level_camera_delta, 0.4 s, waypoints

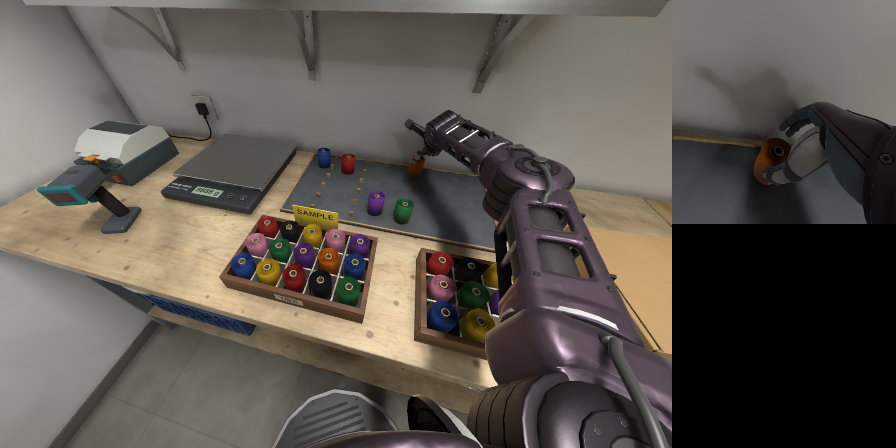R 270 384 659, -20 93 30, 63 -11 77, 54, tips 13 6 105, 20 73 105, 5 72 106, -8 34 55, -18 33 50. Base. Camera 459, 0 73 68, 100 0 0

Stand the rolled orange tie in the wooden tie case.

R501515500501499500500t500500500i500500500m500500500r500500499l500500500 B500500500
